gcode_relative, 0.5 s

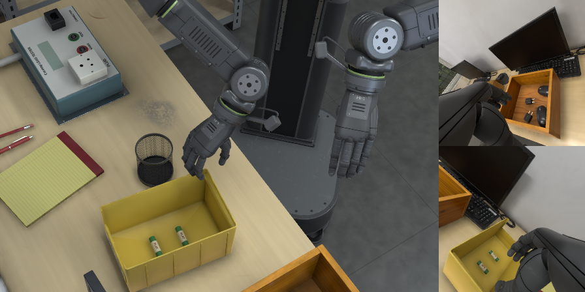R 558 -101 211, 7 4 -100, 76 -65 2, 39, tips 13 13 104, 18 65 105, 3 66 105, -10 66 102, -23 67 92. L 579 119 389, 0 0 -100, -100 0 0, 81, tips 13 10 103, 18 -89 104, 3 -89 105, -11 -90 102, -24 -88 86. Camera 1283 31 1358, -56 -9 -82, -22 98 4

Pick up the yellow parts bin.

T1 G91 G1 X7.0 Y14.6 Z-48.3 A-0.8 B4.9 C-9.2 S39.5
T2 G91 G1 X0.0 Y0.4 Z0.0
